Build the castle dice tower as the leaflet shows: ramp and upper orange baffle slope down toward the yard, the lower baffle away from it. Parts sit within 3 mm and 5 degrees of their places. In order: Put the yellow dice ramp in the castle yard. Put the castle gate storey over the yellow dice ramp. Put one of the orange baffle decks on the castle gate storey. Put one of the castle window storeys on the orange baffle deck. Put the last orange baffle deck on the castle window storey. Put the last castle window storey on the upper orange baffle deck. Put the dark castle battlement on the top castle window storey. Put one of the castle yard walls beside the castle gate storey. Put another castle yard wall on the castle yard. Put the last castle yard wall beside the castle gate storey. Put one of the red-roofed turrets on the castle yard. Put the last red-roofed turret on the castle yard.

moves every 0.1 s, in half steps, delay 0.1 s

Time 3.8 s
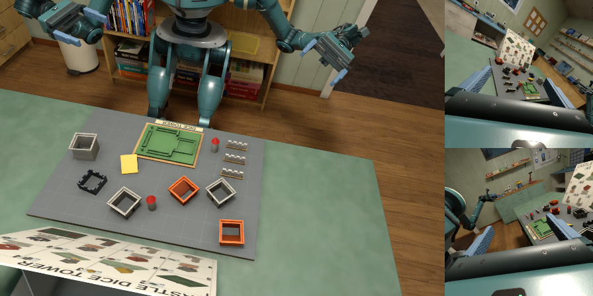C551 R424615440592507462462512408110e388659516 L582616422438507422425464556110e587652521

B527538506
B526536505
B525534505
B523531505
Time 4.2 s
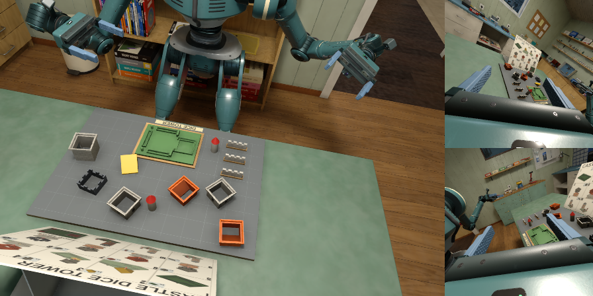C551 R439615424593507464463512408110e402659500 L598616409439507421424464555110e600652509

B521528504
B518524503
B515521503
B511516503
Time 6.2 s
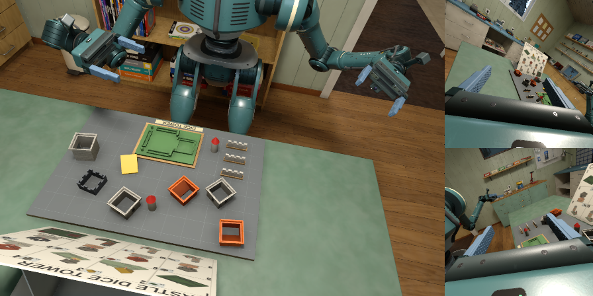C551 R455615408594507466465512407110e416659483 L614616396441507420423464553110e615652495

hold
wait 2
R500506494501504504462
R500516485503508512500
R499530473508516521500
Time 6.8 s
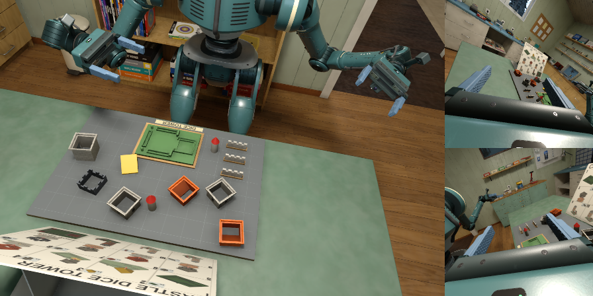C551 R455616407593508465464512407105e416659483 L614616396441507420423464553110e615652495

R497540461514522529500
R499552451519530536500
R498558442522534542500
R496558441526536542500e472472466
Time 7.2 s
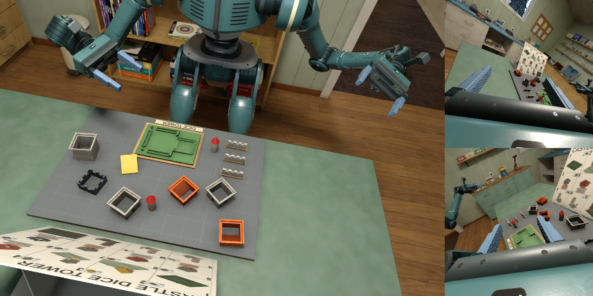C551 R455624400583530453448511415072e411656482 L614616396441507420423464553110e615652495

R494556441530536539500
R494558441533536536500
R493560444535536536500
R492560448537536535500
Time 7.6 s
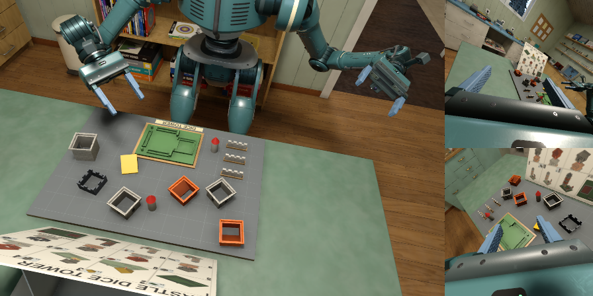C551 R454636388557562446426509433072e406650473 L614616396441507420423464553110e615652495

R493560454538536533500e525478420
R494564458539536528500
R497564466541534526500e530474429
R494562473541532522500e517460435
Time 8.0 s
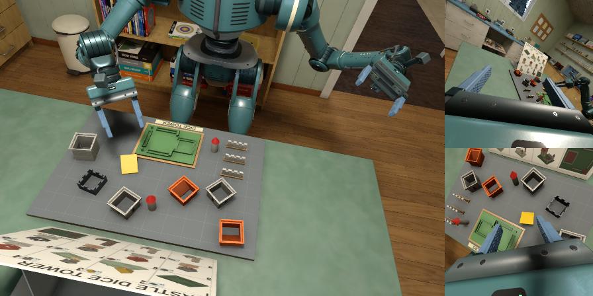C551 R453649378526586456410505456072e410645457 L614616396441507420423464553110e615652495

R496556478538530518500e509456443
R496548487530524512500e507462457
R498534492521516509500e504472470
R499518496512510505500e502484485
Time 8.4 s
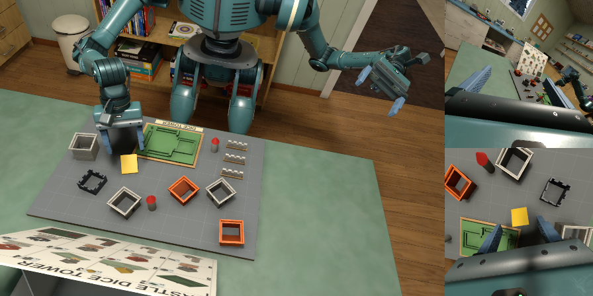C551 R452661373506597477403501477072e413636445 L614616396441507420423464553110e615652495

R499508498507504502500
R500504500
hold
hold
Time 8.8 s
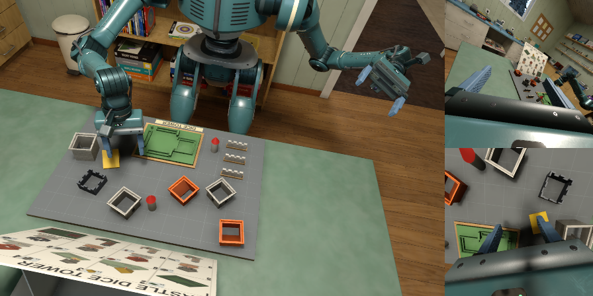C551 R451664373503599484402500481072e414634443 L614616396441507420423464553110e615652495

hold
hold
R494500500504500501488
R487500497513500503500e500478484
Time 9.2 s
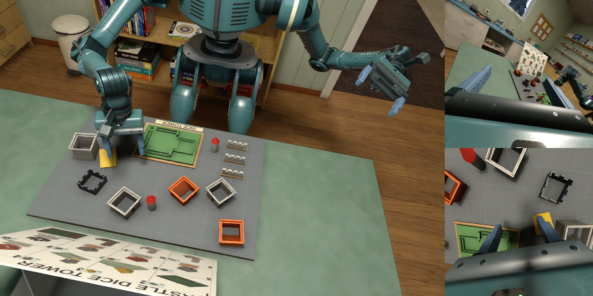C551 R451664373503599483402500481072e414634443 L614616396441507420423464553110e615652495

R476500494528500505500e501452466
R465502493540500508500e508436454
R457506493546500510500e522430446
R454510492548500509500e538432444
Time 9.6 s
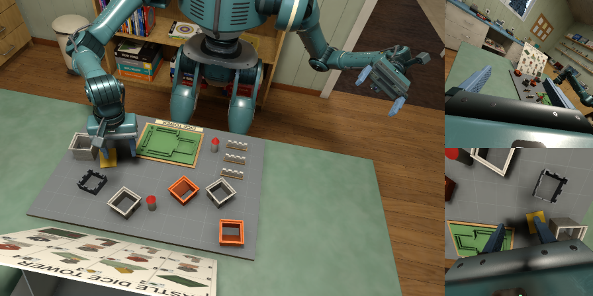C551 R447664372500600501402500481060e415626437 L614616396441507420423464553110e615652495

R460510492540500508500e544444450
R471510494529500506500e544462463
R483506499516500504500
R492502500507500502500
